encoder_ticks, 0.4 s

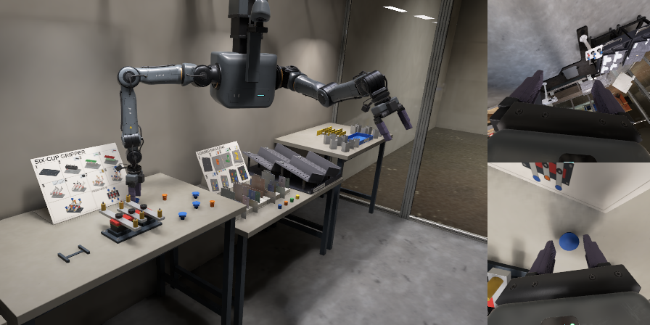R joints 8 93 -88 99 -10 -6 31, 93 -583 897, 0 0 -100, -87 49 0, 54. L joints 78 8 -22 37 -18 -87 21, 807 307 1357, 43 37 -83, -9 93 36, 94. Torso joints 632. Base. Camera 1877 -743 1658, -88 36 -31, 36 93 5
2143,3110,1044,3174,1934,1983,2396,54,2934,2140,1795,2472,1843,1054,2286,94,632,0,0,2048

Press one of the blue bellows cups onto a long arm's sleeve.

2139,3071,1044,3133,1939,1985,2400,54,2934,2140,1795,2471,1843,1054,2286,94,632,0,0,2048
